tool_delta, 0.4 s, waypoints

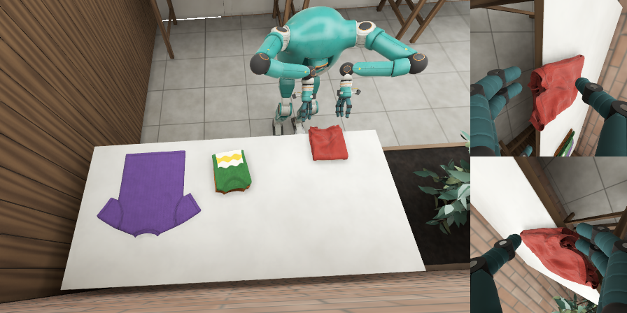R 348 1097 755, 0 69 -72, 46 64 62, 70, tips 0 -44 146, 12 43 146, -12 43 146. L 555 1092 769, 1 64 -77, 3 -76 -64, 69, tips 0 43 145, 12 -43 146, -12 -43 147. Base. Camera 1963, -3 90 43, 100 4 0

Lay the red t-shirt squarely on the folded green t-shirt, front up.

R485543510536484462501t500500500i500500500m500499500 L466466514468501500501t500500500i500500500m500500500 B500500500
